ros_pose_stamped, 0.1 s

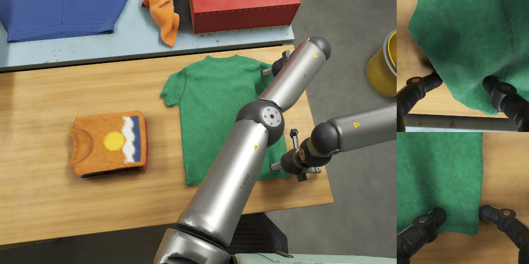R 359 -80 18, -1 1 -100, 14 -99 -1, 34, tips 0 -26 145, 23 101 130, 0 25 146, -23 102 129. L 705 -67 19, 35 6 -94, -14 99 1, 42, tips 0 30 145, 23 -102 129, 0 -29 146, -23 -102 129. Base. Camera 196 211 913, 30 0 -95, 3 -100 1
right_pose: {position: {x: 0.3585, y: -0.0800, z: 0.0176}, orientation: {x: -0.997, y: -0.071, z: 0.002, w: 0.005}}
right_gripper: {position: 0.0341}
right_thumb: {thumb_x: 0.0000, thumb_y: -0.0263, thumb_z: 0.1445}
right_index: {index_x: 0.0230, index_y: 0.1015, index_z: 0.1303}
right_middle: {middle_x: 0.0000, middle_y: 0.0255, middle_z: 0.1462}
right_ring: {ring_x: -0.0230, ring_y: 0.1024, ring_z: 0.1291}
left_pose: {position: {x: 0.7054, y: -0.0666, z: 0.0186}, orientation: {x: -0.069, y: 0.982, z: 0.016, w: 0.177}}
left_gripper: {position: 0.0417}
left_thumb: {thumb_x: 0.0000, thumb_y: 0.0305, thumb_z: 0.1450}
left_index: {index_x: 0.0230, index_y: -0.1022, index_z: 0.1291}
left_middle: {middle_x: 0.0000, middle_y: -0.0290, middle_z: 0.1465}
left_ring: {ring_x: -0.0230, ring_y: -0.1025, ring_z: 0.1291}
base: {forward: 0.0000, left: 0.0000, turn_left: 0.000}

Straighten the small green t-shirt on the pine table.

right_pose: {position: {x: 0.3583, y: -0.0794, z: 0.0149}, orientation: {x: -0.997, y: -0.071, z: 0.003, w: 0.004}}
right_gripper: {position: 0.0281}
right_thumb: {thumb_x: 0.0000, thumb_y: -0.0228, thumb_z: 0.1445}
right_index: {index_x: 0.0230, index_y: 0.1025, index_z: 0.1293}
right_middle: {middle_x: 0.0000, middle_y: 0.0220, middle_z: 0.1462}
right_ring: {ring_x: -0.0230, ring_y: 0.1019, ring_z: 0.1294}
left_pose: {position: {x: 0.7057, y: -0.0655, z: 0.0182}, orientation: {x: -0.070, y: 0.982, z: 0.015, w: 0.176}}
left_gripper: {position: 0.0345}
left_thumb: {thumb_x: 0.0000, thumb_y: 0.0260, thumb_z: 0.1450}
left_index: {index_x: 0.0230, index_y: -0.1023, index_z: 0.1291}
left_middle: {middle_x: 0.0000, middle_y: -0.0250, middle_z: 0.1465}
left_ring: {ring_x: -0.0230, ring_y: -0.1025, ring_z: 0.1290}
